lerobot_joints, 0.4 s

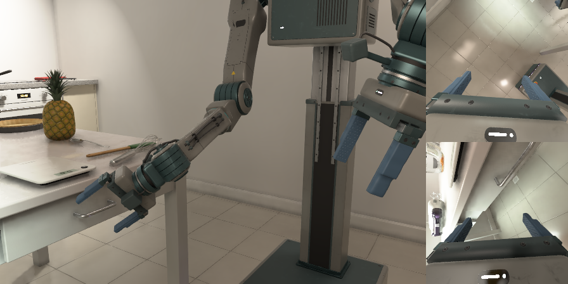R joints 31 -9 44 -65 -63 -24, 722 -276 710, 41 -70 -59, -60 28 -75, 110. L joints 39 12 72 31 -104 131, 709 281 901, 13 -35 -93, -80 -59 11, 110. Torso joints 783. Camera 1243 394 1047, -81 -55 -21, -56 83 -1
{"right_j1.pos": 30.7, "right_j2.pos": -9.2, "right_j3.pos": 44.3, "right_j4.pos": -64.9, "right_j5.pos": -62.7, "right_j6.pos": -23.7, "right_grip.pos": 100, "left_j1.pos": 38.9, "left_j2.pos": 12.1, "left_j3.pos": 72.3, "left_j4.pos": 31.4, "left_j5.pos": -104.0, "left_j6.pos": 130.5, "left_grip.pos": 100, "t1.pos": 783.1}

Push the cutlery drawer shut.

{"done": true}
